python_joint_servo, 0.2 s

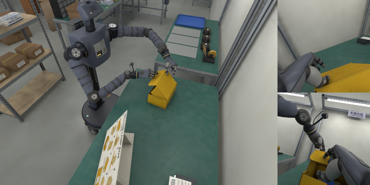R joints 39 17 -64 105 -33 -41 92, 570 111 966, 60 61 -52, 64 3 77, 28, tips 15 17 124, 15 77 125, 6 43 74, -10 40 66, -21 39 60. L joints 80 46 -80 90 61 -42 64, 687 147 1000, 18 -49 -85, -98 -6 -18, 16, tips 15 -26 124, 15 -70 126, 7 -43 74, -10 -41 66, -21 -39 59. Torso joints 661. Base. Camera 960 -815 1797, -35 60 -72, 85 52 2
right.servo_j([0.679, 0.296, -1.125, 1.828, -0.581, -0.712, 1.609])
right.gripper.move(0.028)
right.move_thumb(0.015, 0.017, 0.124)
right.move_index(0.015, 0.077, 0.125)
right.move_middle(0.006, 0.043, 0.074)
right.move_ring(-0.010, 0.040, 0.066)
right.move_little(-0.021, 0.039, 0.060)
left.servo_j([1.405, 0.801, -1.395, 1.573, 1.070, -0.727, 1.125])
left.gripper.move(0.016)
left.move_thumb(0.015, -0.026, 0.124)
left.move_index(0.015, -0.070, 0.126)
left.move_middle(0.007, -0.043, 0.074)
left.move_ring(-0.010, -0.041, 0.066)
left.move_little(-0.021, -0.039, 0.059)
torso.move(0.661)
base.move(0.000, 0.000, 0.000)

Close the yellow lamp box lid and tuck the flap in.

right.servo_j([0.658, 0.294, -1.116, 1.804, -0.622, -0.679, 1.628])
right.move_index(0.014, 0.077, 0.125)
right.move_middle(0.006, 0.044, 0.073)
right.move_ring(-0.010, 0.041, 0.066)
right.move_little(-0.021, 0.040, 0.059)
left.servo_j([1.403, 0.800, -1.396, 1.574, 1.076, -0.724, 1.116])
left.gripper.move(0.019)
left.move_thumb(0.015, -0.022, 0.124)
left.move_middle(0.007, -0.043, 0.073)
left.move_ring(-0.010, -0.041, 0.065)
left.move_little(-0.022, -0.039, 0.060)
